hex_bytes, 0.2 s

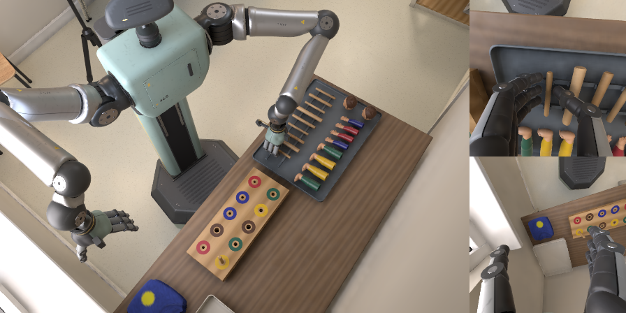R -404 992 250, 0 100 0, 77 0 64, 126, tips 0 -75 145, 23 74 147, 0 74 147, -23 74 147. L 81 1424 729, 0 100 -7, 61 5 79, 18, tips 0 18 145, 23 -17 146, 0 -17 146, -23 -17 146. Base. Camera 1454, -6 90 44, 100 6 0

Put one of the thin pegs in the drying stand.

8008008008008008000008008008008008008008008008008008008007FB7FD83A800800800DBF800800800800800800800800800800800800800800800
